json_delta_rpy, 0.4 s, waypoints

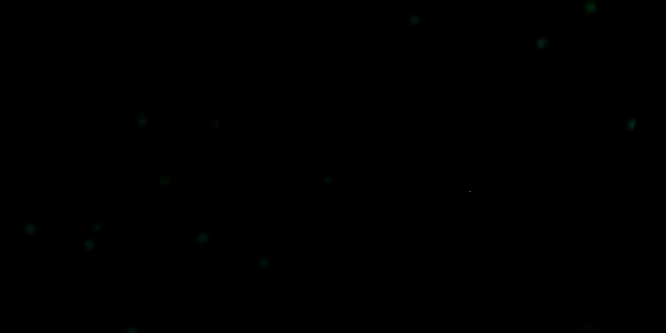R 458 -339 1318, 0 0 -100, 0 100 0, 80. L 616 375 1544, 94 0 35, 0 100 0, 0. Camera -91 497 2100, 72 -40 -56, -49 -87 -1

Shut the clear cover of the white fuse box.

{"right": {"position": {"x": 0.5, "y": 0.2, "z": -0.2}}, "left": {"position": {"x": 27.8, "y": 0.3, "z": -18.0}, "rotation": {"roll": 0.1, "pitch": 0.5, "yaw": -0.9}}}
